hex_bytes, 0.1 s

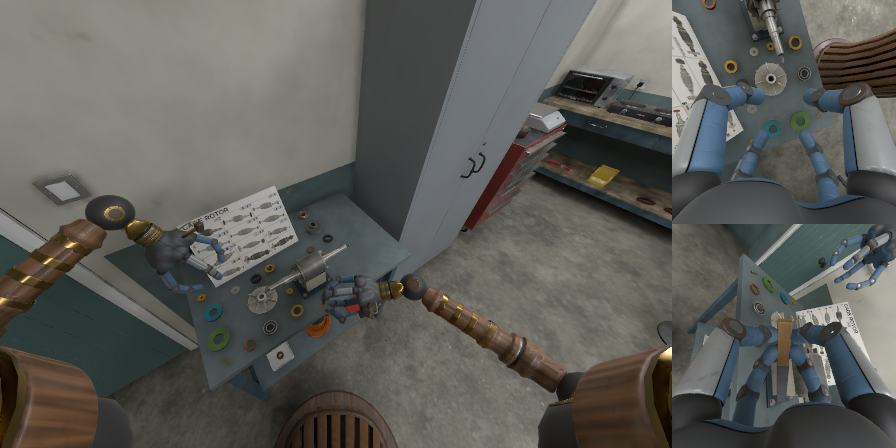R -29 721 335, -95 30 -2, -8 -17 98, 24, tips 0 -23 176, 21 3 175, 2 21 175, -21 -3 175. L -398 611 378, 42 91 0, 80 -37 -47, 79, tips 0 49 179, 50 0 179, 0 -50 179, -49 0 179. Base. Head 0 46. Camera 895, 0 72 69, 100 0 0

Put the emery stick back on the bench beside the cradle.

7E88D87C17D37908B6F4B80080080080080080080080080080080080080080080080080080097C800800800800800800800800800800800800800800800800800
